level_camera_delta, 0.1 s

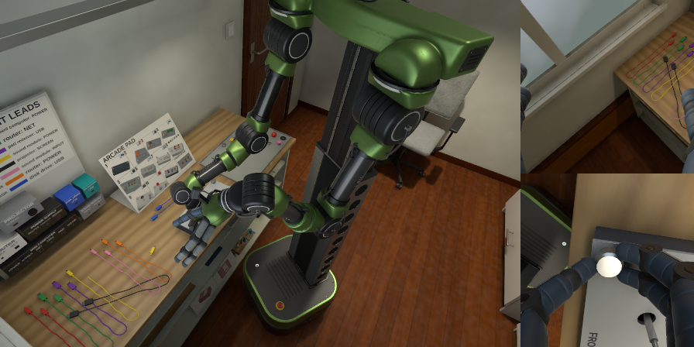R -173 1123 737, -1 100 2, -97 -1 22, 15, tips 0 -17 145, 12 16 146, -12 15 146. L -152 662 406, -72 53 -45, -31 34 89, 126, tips 0 75 145, 12 -75 147, -12 -74 146. Base. Camera 1184, 5 72 70, 100 -7 0

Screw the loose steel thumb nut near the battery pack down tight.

R499500499498564500485t500515494i500490497m500491497 L500500500500500500500t500499500i500500500m500500500 B500500500
